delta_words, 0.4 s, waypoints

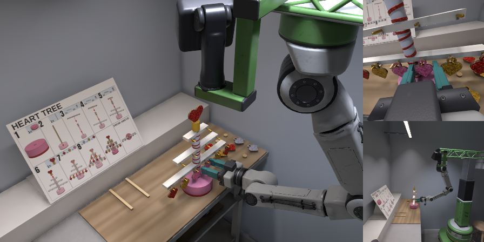R 64 856 906, -80 14 59, 59 0 80, 43. Base. Camera 962, -3 58 81, 100 4 0

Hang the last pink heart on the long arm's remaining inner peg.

R right 0 tipaway 0 open 15
